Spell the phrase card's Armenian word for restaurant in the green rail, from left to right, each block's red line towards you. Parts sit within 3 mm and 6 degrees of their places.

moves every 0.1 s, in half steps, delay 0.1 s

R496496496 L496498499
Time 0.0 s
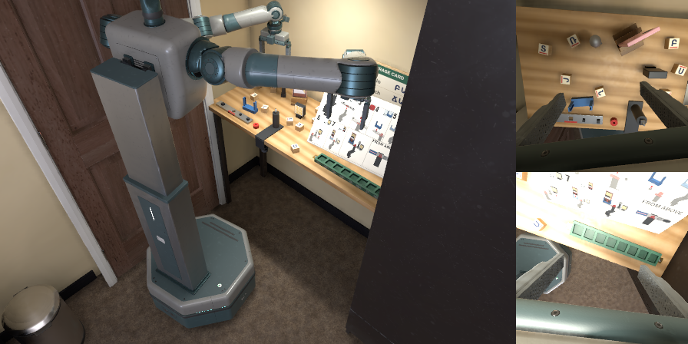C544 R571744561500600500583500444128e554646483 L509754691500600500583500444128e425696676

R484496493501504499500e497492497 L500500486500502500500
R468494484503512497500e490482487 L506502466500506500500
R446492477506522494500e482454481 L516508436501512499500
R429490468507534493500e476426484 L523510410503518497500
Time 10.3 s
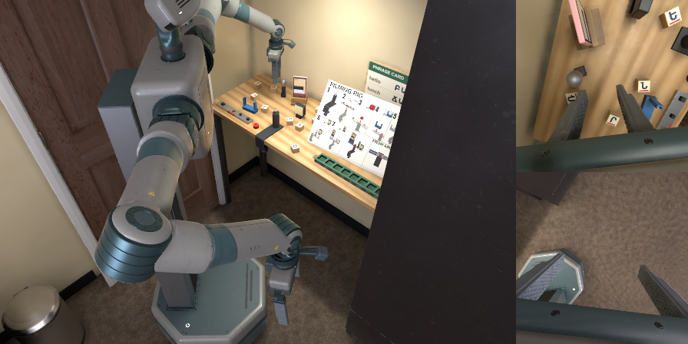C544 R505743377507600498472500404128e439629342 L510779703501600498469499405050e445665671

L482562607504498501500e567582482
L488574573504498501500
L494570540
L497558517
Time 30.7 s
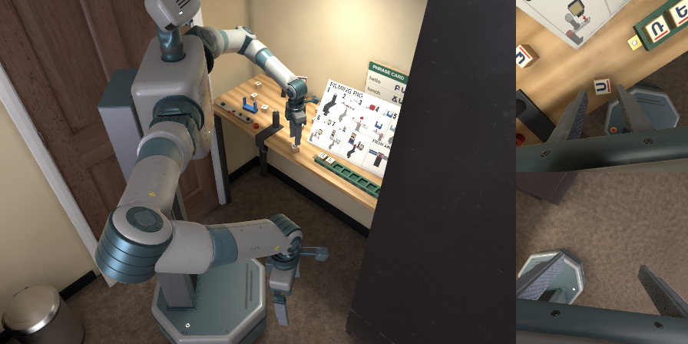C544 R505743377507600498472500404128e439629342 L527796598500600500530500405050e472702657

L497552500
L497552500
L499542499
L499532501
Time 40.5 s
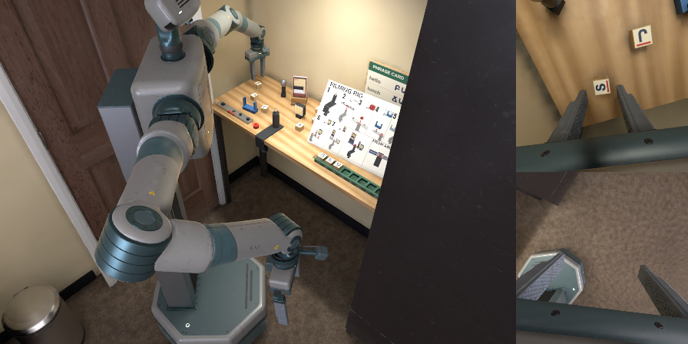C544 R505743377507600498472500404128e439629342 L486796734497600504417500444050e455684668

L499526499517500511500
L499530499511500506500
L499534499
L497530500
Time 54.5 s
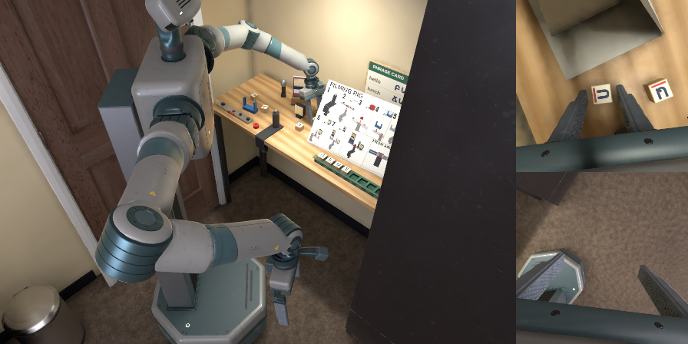C544 R505743377507600498472500404128e439628342 L557807647513597478415500447045e475696658

L499498499500500500490
L499496499500500500490
L499478499500500500490
L499454501500498500500
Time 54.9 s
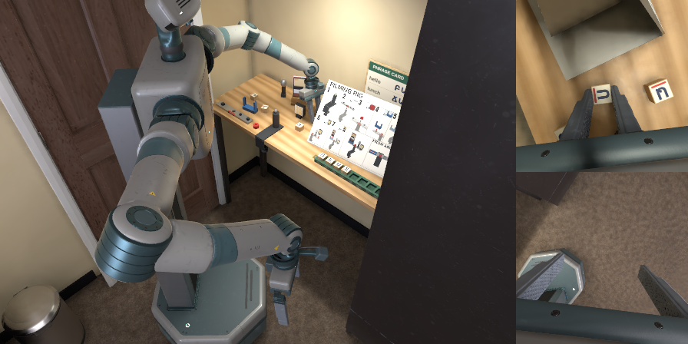C544 R505743377507600498472500404128e439628342 L557807647513597478415500447031e476696658

L499420501500490500500
L497392500500480500500
L497366497499466499500
L497348497499454499500e457416536
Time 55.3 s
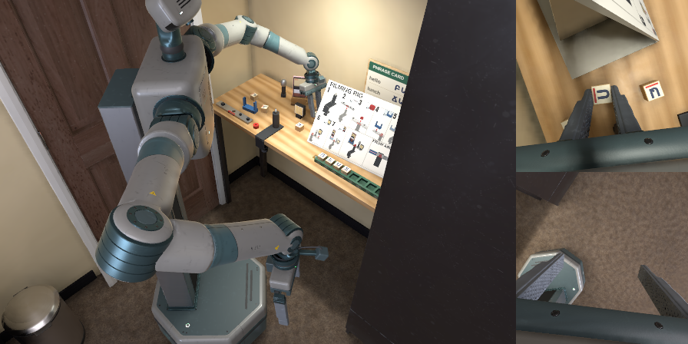C544 R505743377507600498472500404128e439628342 L557796647514597479418500443031e472690661

L497338494497446500500
L499336493499440501500
L497336489499434501500
L497342480499428501500
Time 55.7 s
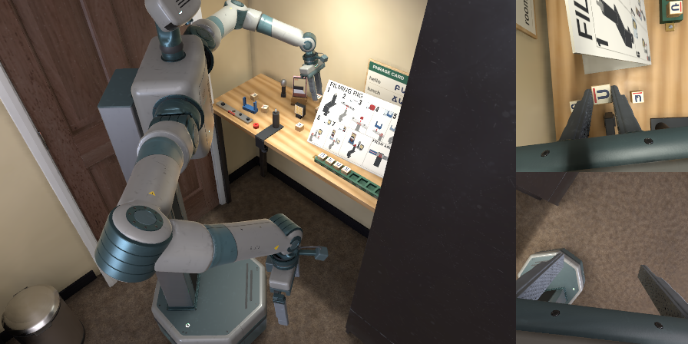C544 R505743377507600498472500404128e439628342 L557770647521597484438501422031e463676667

L495368452499426499500
L491406419500424500500
L487448387500424500500
L488476368499422501500
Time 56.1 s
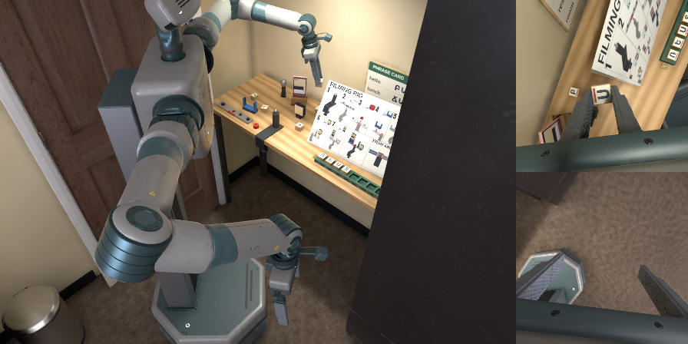C544 R505743377507600498472500404128e439629342 L556747640525597494476501403031e459669669

L490492356497420500500
L493498350497418500500
L500498346499414499500
L511498343500410500500
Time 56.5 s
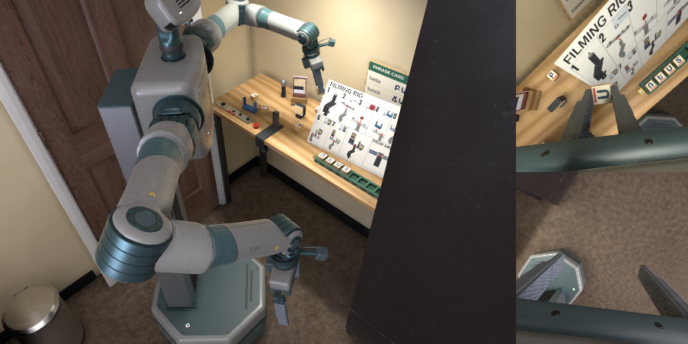C544 R505743377507600498472500404128e439629342 L555744617525597506522500402031e471675665

L527498342500408500500e673576382
L541500342500406500500e678554364
L556500346500406500500e672514355
L569498353500408500500e664470350
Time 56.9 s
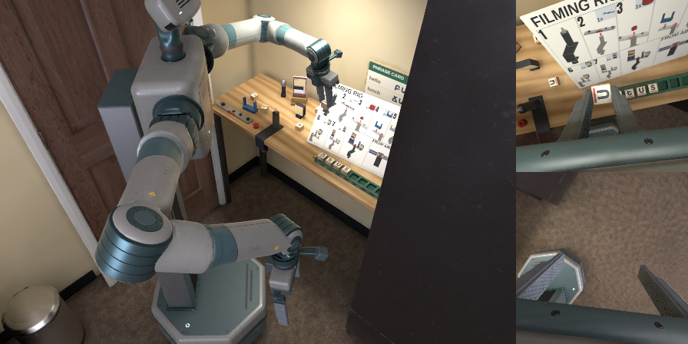C544 R505743377507600498472500404128e439629342 L559744590519597518569500427031e498687648

L580496362499410499500e648438348
L590496369500412497500e627444344
L590506378500414497500e603474339
L584526386499418499500e577506345
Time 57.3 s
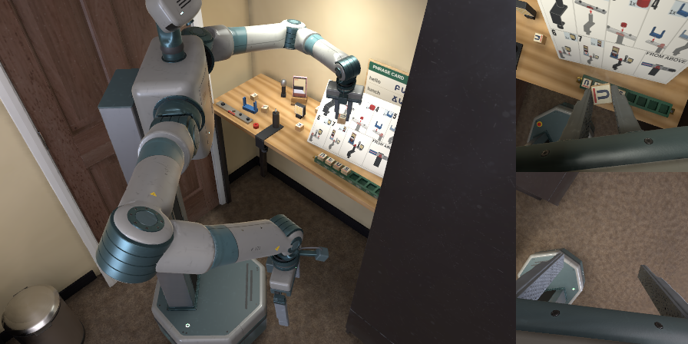C544 R505743377507600498472500404128e439628342 L572744566506596526596501473031e525681622

L566562410497420497500
L541606445499424496500
L520642475499428496500
L507662493499434496500
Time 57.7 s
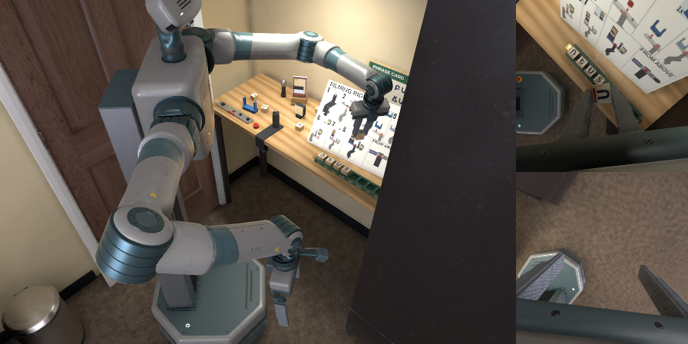C544 R505743376507600498472500404128e439628342 L585752549493596526598501521031e535684598

L500664500499440496500e485588448
L500658503500446497500e481584446
L499642501500454497500e476584445
L497624503499464499500e473584445
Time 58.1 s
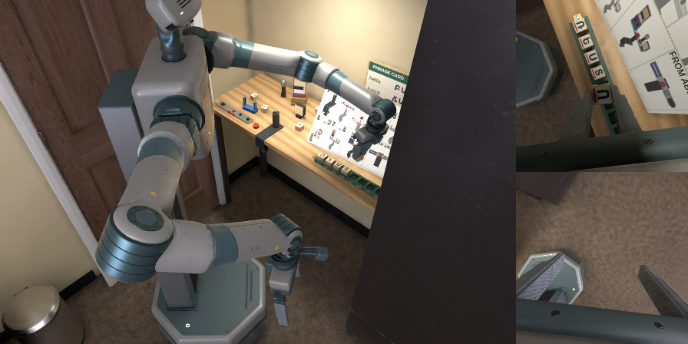C544 R505743377507600498472500404128e439628342 L586779547485596522584500555031e534699588

L496602504499476499500e473568453
L496578507
L496552507500496497500
L497528506
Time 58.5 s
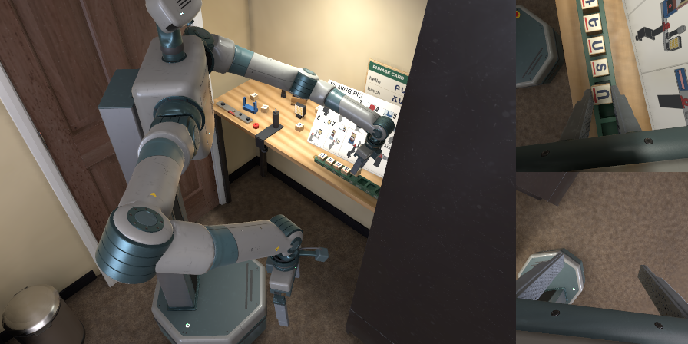C544 R505743377507600498472500404128e439628342 L586796547481596519573501568031e530710580

hold
L497502503499500499500
hold
hold
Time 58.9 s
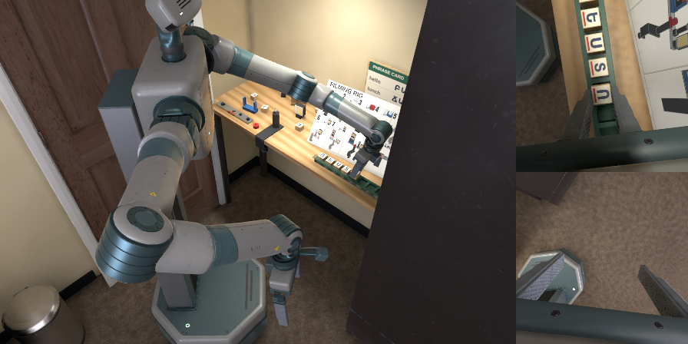C544 R505743377507600498472500404128e439628342 L586801547482597519573500569031e529712579

hold
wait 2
L496498504
hold
hold
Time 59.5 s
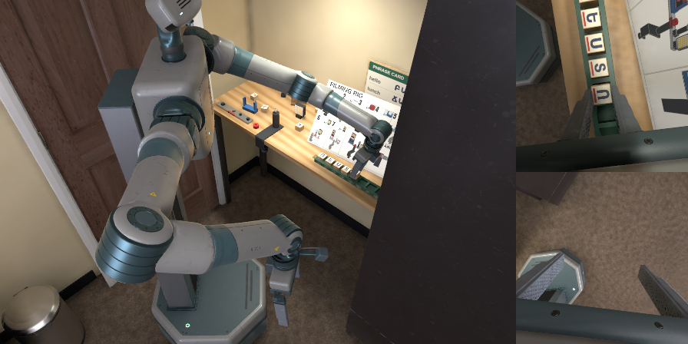C544 R505743377507600498472500404128e439628342 L586801547482597519572500569031e529712579

hold
hold
L500498503500498500500
L499500504
L497504503
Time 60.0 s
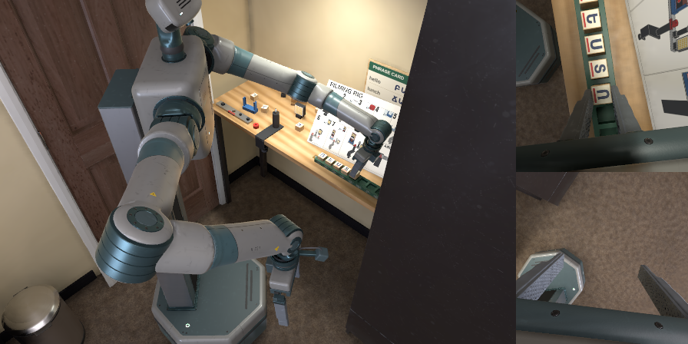C544 R505743377507600498472500404128e439628342 L586801548482597519572500569031e529712580

L497508503
L497512503
L497512503
L497514503
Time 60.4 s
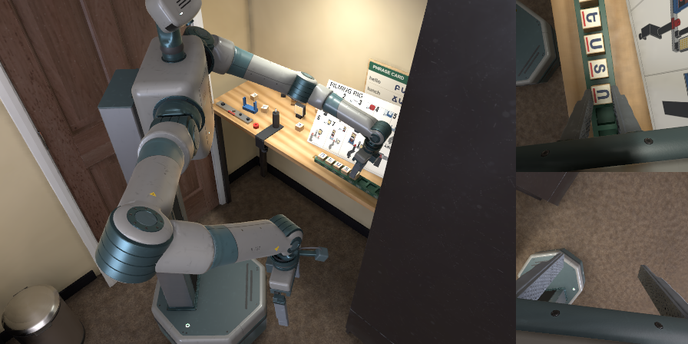C544 R505743377507600498472500404128e439628342 L586803548482597519572500570031e529713579

L497516503
L497510503
hold
L497500503
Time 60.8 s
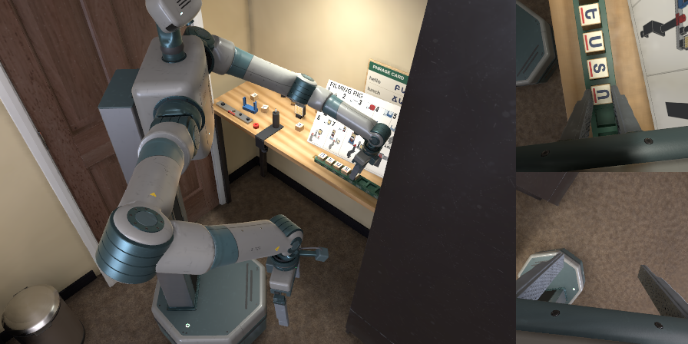C544 R505743377507600498472500404128e439628342 L586805548482597519572500569031e528714578

hold
hold
L497500503500500500519
hold
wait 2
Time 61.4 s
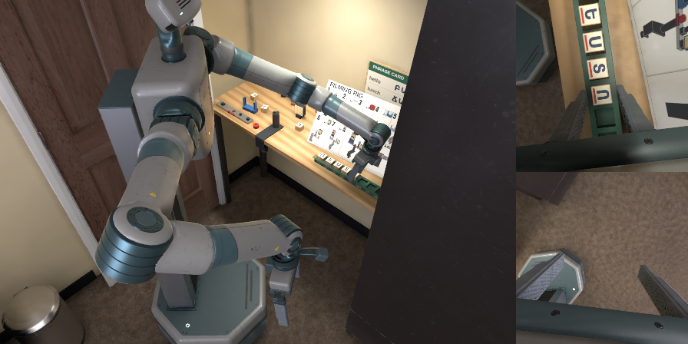C544 R505743377507600498472500404128e439628342 L586805548482597519572500569050e528714578

L497494500
L497476500
L497454503
L496420507499504499500
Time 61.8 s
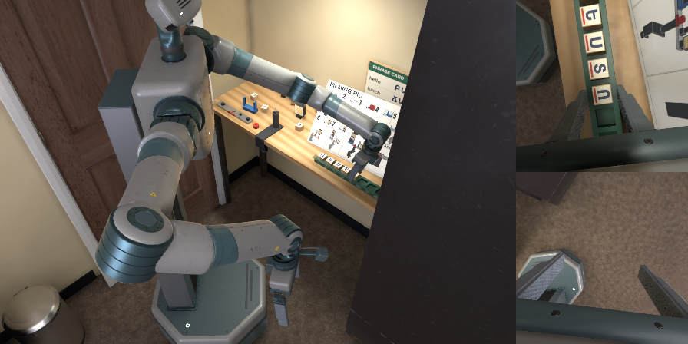C544 R505743377507600498472500404128e439628342 L586804548482597519572500569050e528714578

L489394514499510499500e498486555
L477372534497516497500e487488583
L461368558496520499500
L443390590494524497500
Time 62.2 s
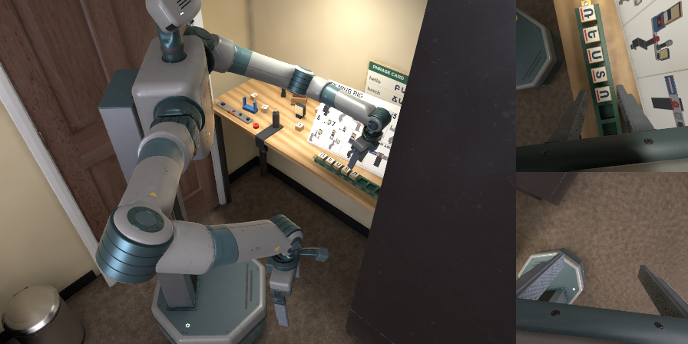C544 R505743377507600498472501404128e439628342 L584786551485597519576499565050e528711588

L424422614494528497500
L410458631493532499500
L404482639493534499500
L404494642492536500500e397476655
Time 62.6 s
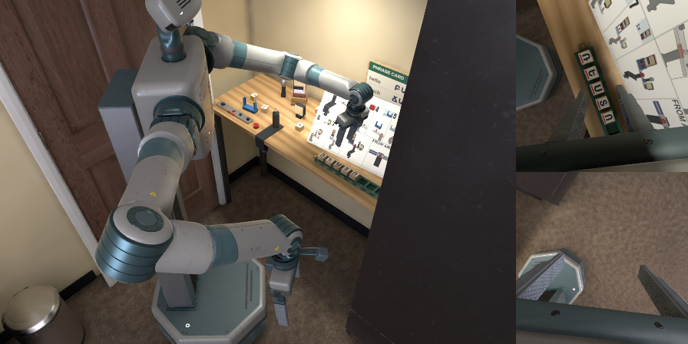C544 R505743377507600498472501404128e439628342 L572773569491598517586499551050e518709613

L404500642490538499500
L404500642490540499500
L404500642490540499500
L404498642489542500500
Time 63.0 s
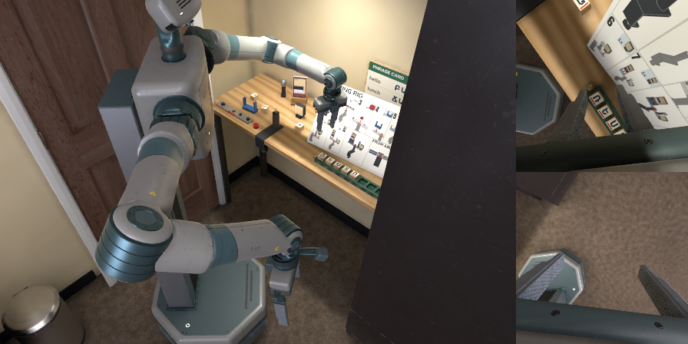C544 R505743377507600498472501404128e439628342 L556773593497599513595499531050e499704639

L404498642489542500500
L404498639489544500500
L404498639489544500500
L404498639487544501500
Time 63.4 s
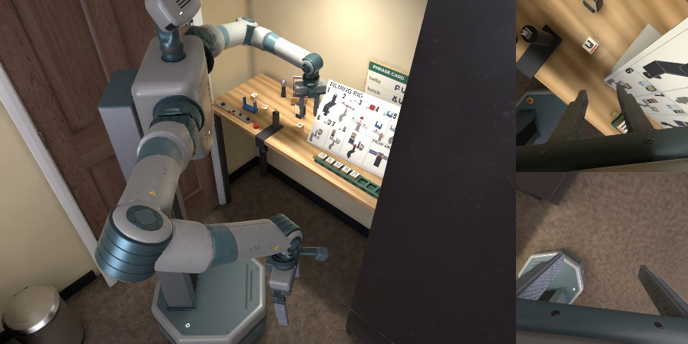C544 R505743377507600498472500404128e439628342 L540773617500600508600500506050e475693659

L407498639487544501500
L407498639489544503500
L407496639489544503500
L407496639489542503500
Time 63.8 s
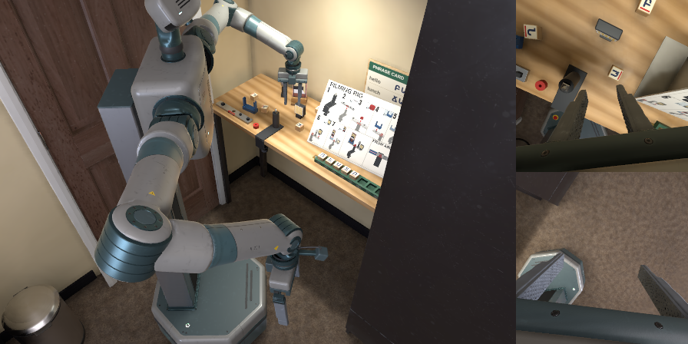C544 R505743377507600498472500404128e439628342 L524773640500600500598500480050e454675669

L407496639489542503500
L407498639490542504500
L407498639491540506500
L406498638491538506500
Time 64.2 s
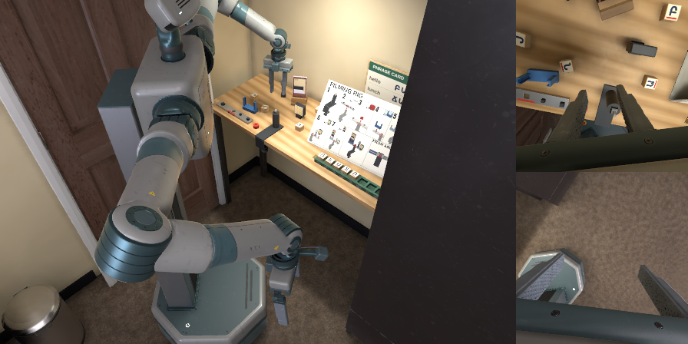C544 R505743377507600498472500404128e439629342 L509773664497600494590500456050e441659672

L406498638491538506500e475474500
L406504638494536506500
L409516635494534506500
L416542622496530504500
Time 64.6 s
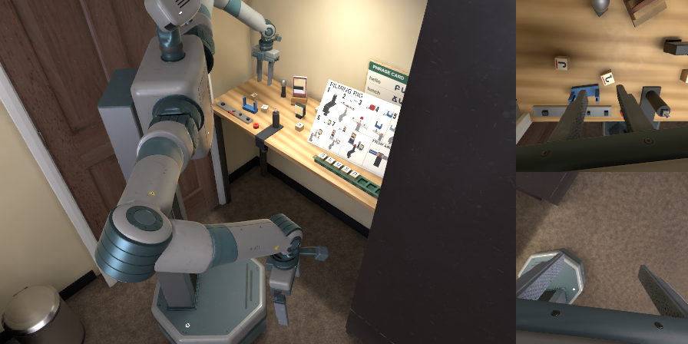C544 R505743377507600498472500404128e439629342 L493774688493599490579500438050e437652672

L430568603496526504500
L450588572499522504500
L469592545499518504500
L483580520500512503500
